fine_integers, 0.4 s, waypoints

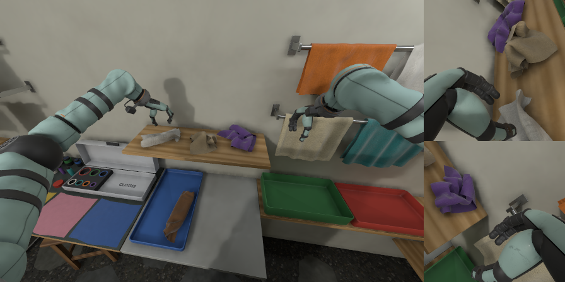R 538 -198 497, 0 0 -100, 97 23 0, 44, tips 13 11 105, 17 68 105, 4 67 105. L 615 302 453, 15 10 -98, -58 82 0, 41, tips 13 -12 105, 17 -67 105, 4 -66 105. Base. Head 9 36. Camera 87 13 769, 80 12 -59, 15 -99 0
53767,-19775,49676,-19525,-24602,-84,4443,1268,1061,10463,1747,6794,10525,368,6733,10497,61505,30244,45259,-8977,28304,765,4137,1255,-1246,10469,1718,-6652,10533,357,-6634,10542,0,0,0,1489,6207

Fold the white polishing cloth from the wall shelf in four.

53712,-19776,49701,-19535,-24617,-100,4459,1235,1012,10438,1743,6799,10522,372,6739,10493,63312,26071,38605,-5288,28310,755,4132,1268,-1210,10472,1718,-6672,10534,356,-6637,10546,7,-1,-1,1489,6222
